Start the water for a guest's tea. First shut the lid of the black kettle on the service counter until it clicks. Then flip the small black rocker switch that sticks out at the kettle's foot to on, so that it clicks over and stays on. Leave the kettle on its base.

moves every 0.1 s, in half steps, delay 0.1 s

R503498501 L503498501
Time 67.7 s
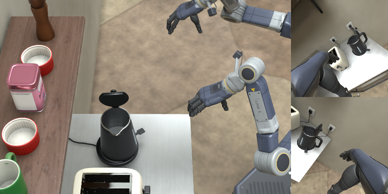C551 R531831600500600500400500502096t515488623i521606624m504606625r487607622l472604602e585840640 L546830504500600500600500498096t515512623i521394624m504394625r487393622l472396602e595836455

Lt507496501i500497499m500499500
Lt537474501i501491496m500491499r500496499
Lt558443487i503475486m500478495r499487495l497496497
Lt550418467i505470479m500461483r497472485l494491493
Lt510412453i505472478m500465479r496469480l490484486
Lt485439464i503484485r496479484l491484485
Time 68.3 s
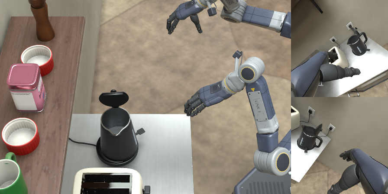C551 R531831600500600500400500502096t515488623i521606624m504606625r487607622l472604602e585840640 L546830504500600500600500498065t580444603i525369609m504361615r486372612l468392600e595836455

Li501495495m500491491l494492492
Lt488491496i498503503m500498499
Lt495506506i493527521m500520515r500511509l499501501
Lt492521512i491559528m500575520r503553521l502523512
Lt483535510i493579519m502602485r506591498l510562506
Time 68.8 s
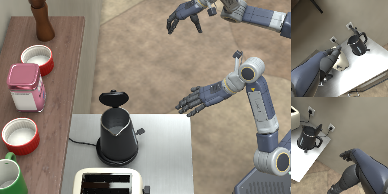C551 R531831600500600500400500502096t515488623i521606624m504606625r487607622l472604602e585840640 L546830504500600500600500498021t557403581i522374613m504360614r483365606l461383592e595836455

Lt471543500i497562506m502580455r507585458l515575477
Lt472537493m503534454r504547450l512551457
Lt481523494i500510498r502511469l508518466
Lt493508496m500501494
Lt498502499i500503499r500500495l501500495
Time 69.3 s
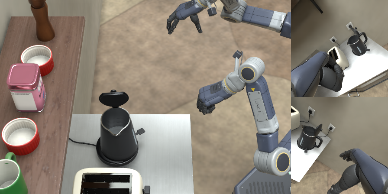C551 R531831600500600500400500502096t515488623i521606624m504606625r487607622l472604602e585840640 L546830504500600500600500498000t525453583i516446626m506456576r490460571l477462565e595836455

L494500508501500502500t498502499i501505498m500500499l500499496e500498500
L479500520500500506500t498502499e502486499
L457500534500502511500e499474504
L437502550500502513500e486482520
R503500501 L428504559502502516500t499500500e471496538
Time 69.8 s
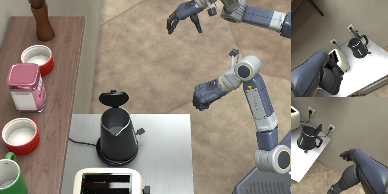C551 R531831600500600500400500502096t515488623i521606624m504606625r487607622l472604602e585840640 L539831509495600500600505498000t522456580i518454624m506456574r490460566l478461560e593831457

L423506563502502518500i500498501e470504540
R503500501 L422508561502502518500
L422508561502502518500
L422510561500502519500i499499500
L423512559500502519500
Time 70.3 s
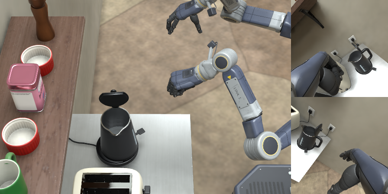C551 R531831600500600500400500502096t515488623i521606624m504606625r487607622l472604602e585840640 L516833526480598501598520496000t521456580i518452625m506456574r490460566l478461560e585832470

L423516559503502520500e477510548
L421520559503502520500
L423524559500502519500i500498501
L422530557500502519500
L424536554503502520500
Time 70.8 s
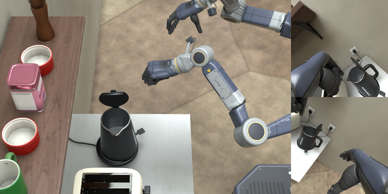C551 R531831600500600500400500502096t515488623i521606624m504606625r487607622l472604602e585840640 L492838542464593502593536494000t521456580i518454624m506456574r490460566l478461560e579836485

L427542551502502518500
L432552547500502519500e490524556
L436566541501502521500e493528551
L447576529503502520500
L462588518502502518500
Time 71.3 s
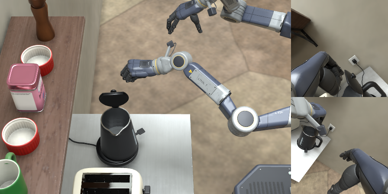C551 R531831601500600500400500502096t515488623i521606624m504606625r487607622l472604602e585840640 L472852556449586504585551493000t521456580i518452624m506456574r490460566l478461560e577843499

L479582505501502515500
L493564498502502512500
L501536496
L505514496
hold
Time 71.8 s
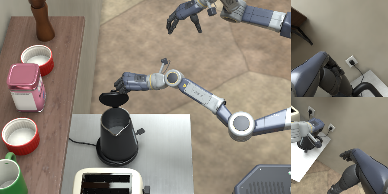C551 R531831600500600500400500502096t515488623i521606624m504606625r487607622l472604602e585840640 L467869557440580506580560492000t521456580i518452624m506456574r490460566l478461560e578853499

L504498499
hold
hold
hold
L505496496
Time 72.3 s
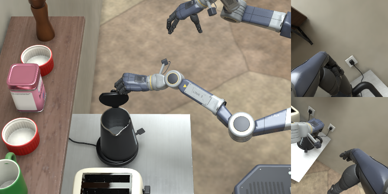C551 R531831601500600500400500502096t515488623i521606624m504606625r487607622l472604602e585840640 L467869557440580506580560492000t521456580i518452624m506456574r490460566l478461560e578853499

hold
hold
L504498494
L510496480
L516494462e504502463
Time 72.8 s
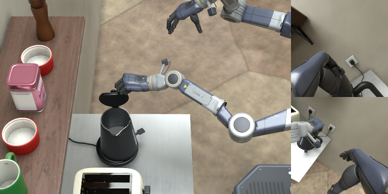C551 R531831601500600500400500502096t515488623i521606624m504606625r487607622l472604602e585840640 L467868555440580506580560492000t521456580i518452624m506456574r490460566l478461560e578853497

L515498452e506504458
L511506445e510508456
L509522440500500500500
L508534438
L508546444
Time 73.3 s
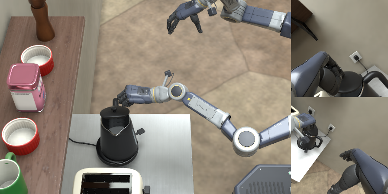C551 R531831600500600500400500502096t515488623i521606624m504606625r487607622l472604602e585840640 L470872540440580506580560492000t521456580i518452624m506456574r490460566l478461560e581857483

L505554454
L504554469
L504546482e509520495
L506536492
L504524494
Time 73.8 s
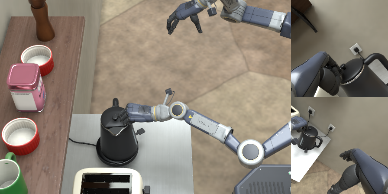C551 R531831600500600500400500502096t515488623i521606624m504606625r487607622l472604602e585840640 L470886532440580506580560492000t521456580i518452625m506456574r490460566l478461560e585865479

L504512499
L502510499
Li500502499
hold
L499506498
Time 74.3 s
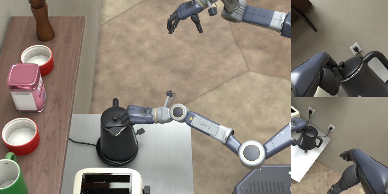C551 R531831600500600500400500502096t515488623i521606624m504606625r487607622l472604602e585840640 L471886532440580506579561492000t521456580i517452625m506456574r490460566l478461560e585866479

L503490501
L509472507
L523458524i500501500
L539456537
L549476550i500498501e499500504
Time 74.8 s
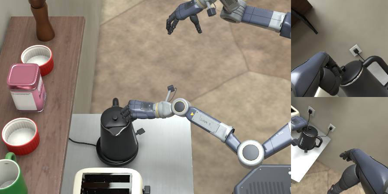C551 R531832600500600500400500502096t515488623i521606624m504606625r487607622l472604602e585840640 L475880536440580506580560492000t521456580i518455624m506456574r490460566l478461560e585864478

L554504557i500498501e500512513
L550538557e505530520
L543564551e509542525
L533582539e513548525
L522590526e517548524
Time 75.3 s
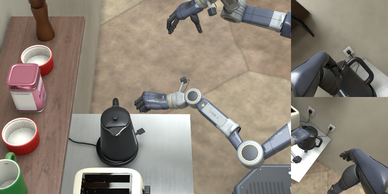C551 R531831601500600500400500502096t515488623i521606624m504606625r487607622l472604602e585840640 L487892551440580506580560492000t521456580i518453624m506456574r490460566l478461560e587873483

L512596515e519546523
L506598506e519542523
L500598500e517536524
L497592499e514530527
L499572496e510522524
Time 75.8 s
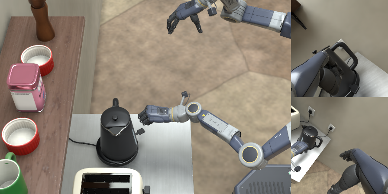C551 R531831600500600500400500502096t515488623i521606624m504606625r487607622l472604602e585840640 L487919553440580506580560492000t521456580i518453624m506456574r490460566l478461560e592884489

L501548496500502500500e506512517
L501522497
hold
hold
hold
hold
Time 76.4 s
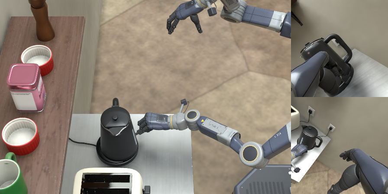C551 R531831600500600500400500502096t515488623i521606624m504606625r487607622l472604602e585840640 L487926552440580506580560492000t521456580i518453624m506456574r490460566l478461560e593886491

hold
hold
L500496500
hold
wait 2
L506512498
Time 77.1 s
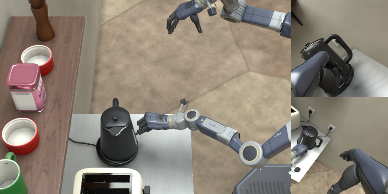C551 R531831600500600500400500502096t515488623i521606624m504606625r487607622l472604602e585840640 L487925553440580506580560492000t521456580i518453624m506456574r490460566l478461560e593885491

L505522496
L503524497
L502522499
L504520501
L504516499
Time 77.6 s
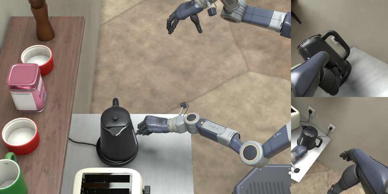C551 R531831600500600500400500502096t515488623i521606624m504606625r487607622l472604602e585840640 L487932552440580506580560491000t521456580i518452625m506456574r490460566l478461560e594888493

L502510499
L502500499
hold
Li499500500
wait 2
L504482499
L510462499
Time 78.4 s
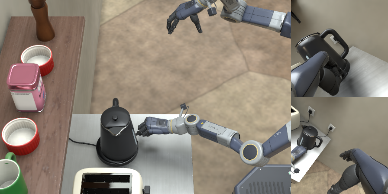C551 R531831601500600500400500502096t515488623i521606624m504606625r487607622l472604602e585840640 L487933552441580506580560492000t521456580i517452625m506456574r490460566l478461560e594888493

L523440500e500492470
L539428503e502492463
L553426505e506496464
L562428508e510500467
L569432510e512502473
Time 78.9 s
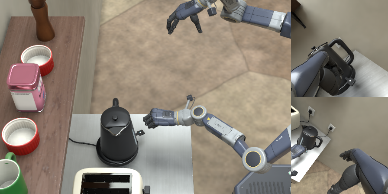C551 R531831600500600500400500502096t515488623i521606624m504606625r487607622l472604602e585840640 L496915553440580506579560492000t521456580i517452625m506456574r490460566l478461560e596887483

L573438508e511502477
L573444508e509502482
L571450509e507502489
L558460507e504502494
L539472503e501500497
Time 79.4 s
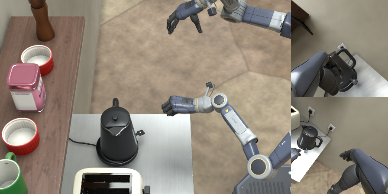C551 R531831600500600500400500502096t515488623i521606624m504606625r487607622l472604602e585840640 L516899556440580506579560491000t521456580i517452625m506456574r490460566l478461560e599888478

L520486502e500498500
Le499498503
hold
hold
L504498501501500502500
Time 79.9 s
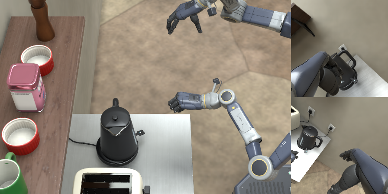C551 R531832600500600500400500502096t515488623i521606624m504606625r487607622l472604602e585840640 L519897556441580506580560492000t521456580i517452625m506456574r490460566l478461560e599888478

hold
Lt500499502i500497501
Lt499500515i499483504m500500511r500501505l500501501
Lt497517536i500466504m499489532r500499524l501503514
Lt495545541i502456501m498459547r498473549l499490538
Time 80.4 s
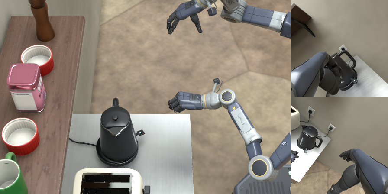C551 R531831600500600500400500502096t515488623i521606624m504606625r487607622l472604602e585840640 L519897556440580506579560492000t520457597i516436628m506456588r490462575l478463563e600888478

Lt496552526i504462497m498445538r497446549l494457546
L502498499i502477496m499456517r497437528l493437528
Lt499519498i503486496m500477502r500464507l496446504
Lm500488499r501484498l500476495
Lm500492500r501492498l501492496
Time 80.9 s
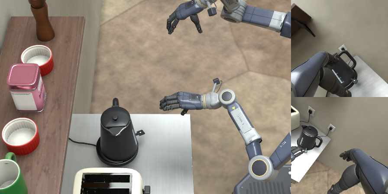C551 R531831600500600500400500502096t515488623i521606624m504606625r487607622l472604602e585840640 L519897556440580506579560492095t515511623i520401626m504400625r487400623l472401605e600888478

Ll500496498
hold
Lr500499500
hold
hold
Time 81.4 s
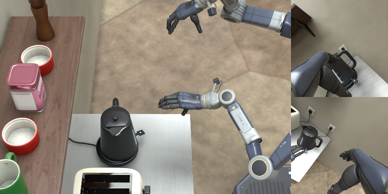C551 R531831600500600500400500502096t515488623i521606624m504606625r487607622l472604602e585840640 L519897556440580506579560492096t515512623i521399626m504394626r488393621l472396602e600888478

hold
hold
hold
hold
hold
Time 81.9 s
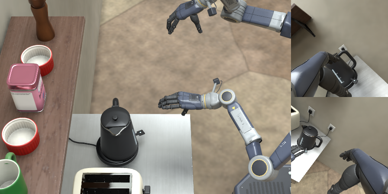C551 R531831600500600500400500502096t515488623i521606624m504606625r487607622l472604602e585840640 L519897556440580506579560492096t515512623i521399626m504394626r488393621l472396602e600888478

done
